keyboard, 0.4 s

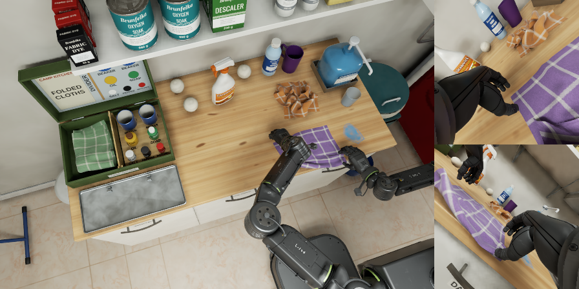R 521 1140 393, -21 87 45, -36 -50 79, 38, tips 12 14 104, 18 65 105, 4 65 105, -11 65 103, -24 66 92. L 271 1132 457, 0 100 0, 29 0 -96, 38, tips 13 -14 105, 17 -64 105, 3 -65 105, -11 -65 102, -24 -67 91. Base. Camera 2077, 1 93 37, 100 -1 0

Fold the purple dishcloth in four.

R> r11 x1
